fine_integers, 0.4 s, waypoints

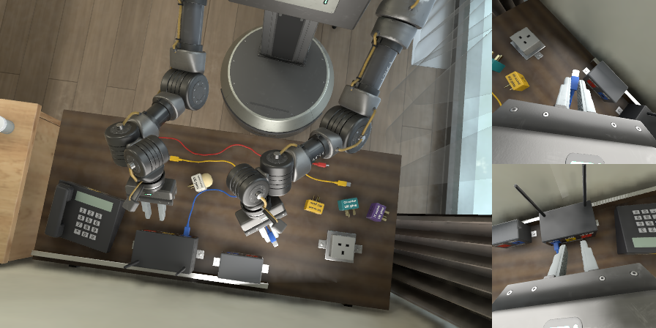R 738 -216 955, 61 7 -79, 11 -99 0, 26. L 717 86 957, 47 41 -78, 67 -75 1, 14. Base. Camera 680 12 1919, -13 -3 -99, -24 97 0
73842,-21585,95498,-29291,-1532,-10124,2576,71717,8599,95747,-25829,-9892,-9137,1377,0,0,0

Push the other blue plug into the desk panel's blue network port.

73819,-21576,95516,-29293,-1533,-10123,2576,72937,2533,92244,-27781,-6062,-9756,0,13,0,3
